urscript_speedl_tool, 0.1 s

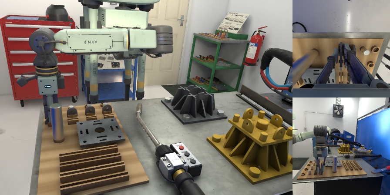R -288 375 642, 0 100 0, -35 0 94, 13. Base. Camera 432, 3 40 91, 100 -8 0

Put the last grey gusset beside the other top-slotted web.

speedl(in_tool([0.000, 0.000, 0.000, 0.00, 0.00, 0.00]), a=5)
rq_move(255)
set_base([0.000, 0.000, 0.00])
